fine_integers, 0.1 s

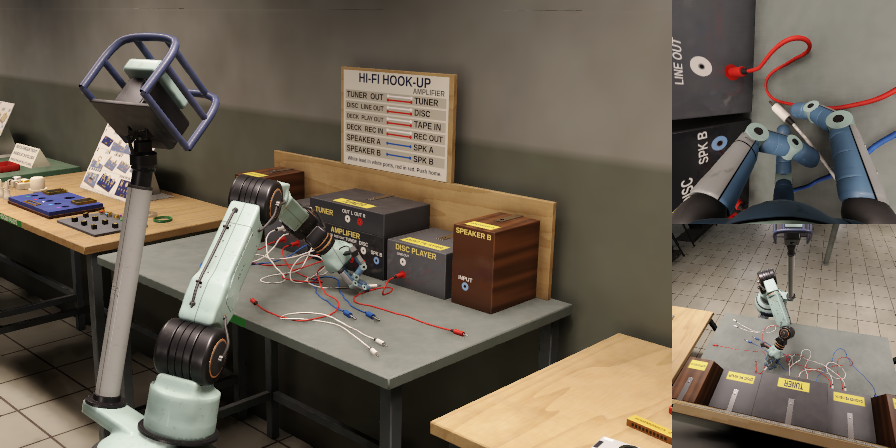R 655 183 19, 60 -38 -70, -59 39 -71, 28, tips 0 28 102, 16 8 146, -17 9 146. Base. Camera -930 -1426 745, 66 72 -24, 74 -68 0
65536,18256,1851,-12389,22803,-9480,2788,0,2834,10247,1601,800,14611,-1728,922,14593,0,0,0

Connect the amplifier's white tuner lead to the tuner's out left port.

65757,18238,1110,-12433,22824,-9505,3495,0,2824,10222,1701,974,14598,-2249,1702,14982,1,3,1
